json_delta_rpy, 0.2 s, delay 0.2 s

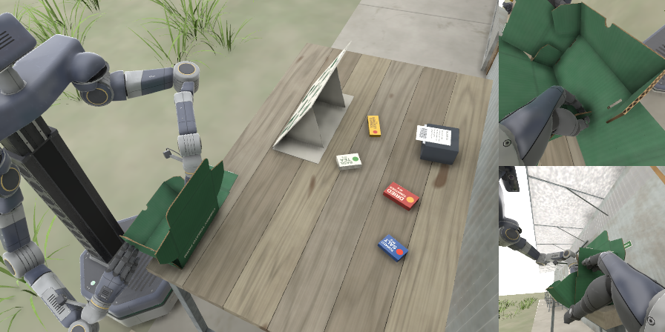R 375 -166 880, -19 97 -13, 47 21 86, 96, tips 15 -11 123, 21 105 124, 4 105 125, -12 105 122, -28 103 103. L 478 121 847, 16 28 -95, -10 96 26, 19, tips 18 -43 123, 19 -55 122, 3 -98 123, -12 -107 122, -28 -105 102. Base. Camera 1052 -436 1922, -35 54 -76, 89 45 -9

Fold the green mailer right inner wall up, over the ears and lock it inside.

{"right": {"position": {"x": -0.1, "y": 1.8, "z": 0.0}, "rotation": {"roll": 0.3, "pitch": 0.1, "yaw": 0.0}}, "left": {"grip": 0.04}}
